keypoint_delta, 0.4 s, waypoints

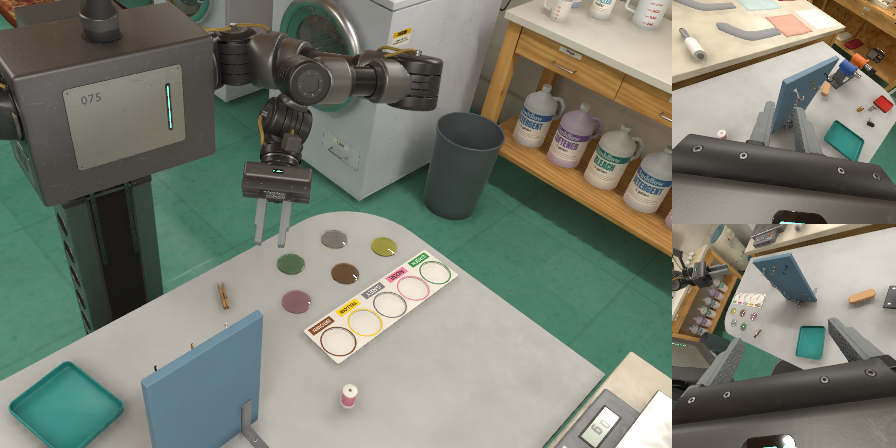R -519 597 540, 82 56 5, -19 36 -91, 110. L -30 681 718, -3 49 -87, -100 0 4, 25. Camera 1033, 7 66 74, 99 -11 0

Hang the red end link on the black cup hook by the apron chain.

R499500499500501501501501501 L397596436556508499554508523
